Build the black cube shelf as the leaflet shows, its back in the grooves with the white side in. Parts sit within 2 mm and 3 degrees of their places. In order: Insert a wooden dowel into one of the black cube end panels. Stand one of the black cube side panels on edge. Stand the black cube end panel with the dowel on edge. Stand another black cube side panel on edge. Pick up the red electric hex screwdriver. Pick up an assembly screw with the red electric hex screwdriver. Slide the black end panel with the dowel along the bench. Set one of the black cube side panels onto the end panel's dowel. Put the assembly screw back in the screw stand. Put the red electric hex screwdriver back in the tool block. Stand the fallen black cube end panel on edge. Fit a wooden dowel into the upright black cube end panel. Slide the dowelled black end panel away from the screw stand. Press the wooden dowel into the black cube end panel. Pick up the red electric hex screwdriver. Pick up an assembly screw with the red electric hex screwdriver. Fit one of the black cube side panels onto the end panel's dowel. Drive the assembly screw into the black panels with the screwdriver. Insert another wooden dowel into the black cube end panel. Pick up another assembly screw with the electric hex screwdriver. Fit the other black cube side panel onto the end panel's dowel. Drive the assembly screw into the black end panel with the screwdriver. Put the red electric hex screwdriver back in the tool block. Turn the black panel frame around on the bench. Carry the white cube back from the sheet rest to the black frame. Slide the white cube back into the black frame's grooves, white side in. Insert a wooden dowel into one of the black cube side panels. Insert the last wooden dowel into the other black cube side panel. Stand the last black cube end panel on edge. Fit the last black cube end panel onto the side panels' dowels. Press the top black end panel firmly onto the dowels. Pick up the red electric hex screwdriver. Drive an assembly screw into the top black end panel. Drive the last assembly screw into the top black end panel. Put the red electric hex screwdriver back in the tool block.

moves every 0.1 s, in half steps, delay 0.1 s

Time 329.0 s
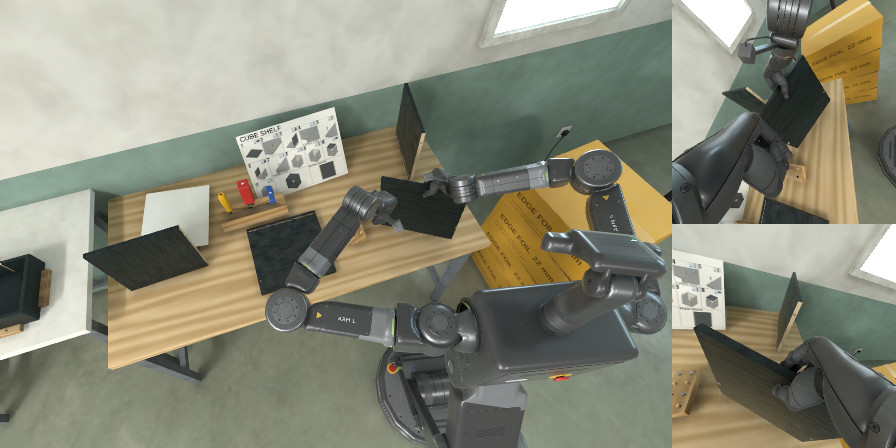C560 R574750428469595509517496598008t515531624i521555625m504554625r487552621l473551609e657676387 L532731387500600500437500423000t521456580i517452625m506456574r490460567l478461559e472701309

hold
hold
hold
hold
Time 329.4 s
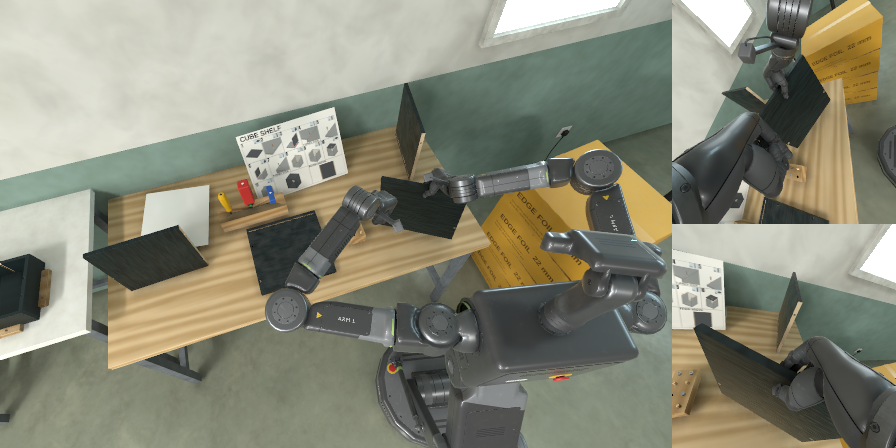C560 R574750428469595510517496598008t515531624i521555625m504554625r487552621l473551609e657676387 L532731387500600500437500423000t521456580i517452625m506456574r490460567l478461559e472701309

R512492494500492503500
R523492490500484503500
R538494487500476503500
R548494482500468503500t502546475r502492496l500499500
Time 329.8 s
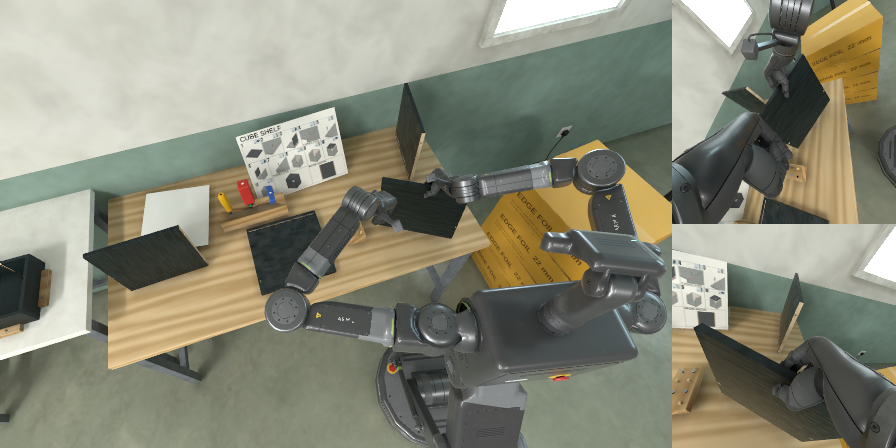C560 R574749428468594509514496599008t515531624i521555625m504554625r487552621l473551609e661676387 L532731387500600500437500423000t521456580i517452625m506456574r490460567l478461559e472701309

R550494479499466504500e577494493
R550494479499464504500e574498491
R548494479500464503500e571500488
R548494479500464503500e571502485
